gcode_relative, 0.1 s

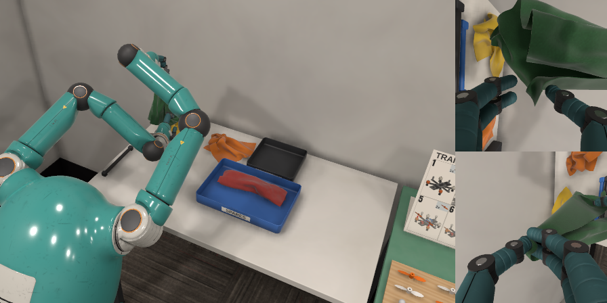R 626 2 383, 79 -1 -62, -62 2 -79, 0, tips 0 -6 146, 12 3 147, -12 4 148. L 615 -28 177, 94 26 -20, 19 6 98, 34, tips 0 26 146, 12 -25 147, -12 -25 147. Base. Camera -546 -745 1163, 71 29 -64, 42 -91 5

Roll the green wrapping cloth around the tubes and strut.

T2 G91 G1 X-0.9 Y0.5 Z0.4 A0.0 B0.0 C0.0 S32.9
T2 M100 (thumb) 0.0 -1.1 -0.1
T2 M100 (index) 0.0 1.4 0.0
T2 M100 (middle) 0.0 1.2 -0.5
